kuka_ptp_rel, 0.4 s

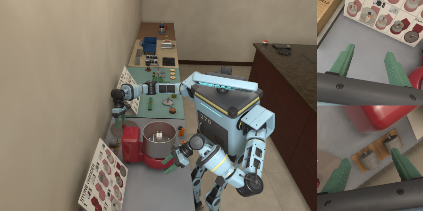R joints 79 60 -49 82 -90 91 -108, 534 -406 191, 14 33 -94, 79 54 30, 72. L joints 81 37 -51 116 -131 85 40, 553 130 284, 66 -28 -70, -39 -92 0, 54. Torso joints 483. Base. Camera 1063 770 1197, -48 -68 -56, -82 57 2

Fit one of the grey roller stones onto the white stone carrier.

R: PTP_REL {A1 -5.31, A2 -2.17, A3 -0.98, A4 -11.21, A5 -3.30, A6 -10.18, A7 -25.72}
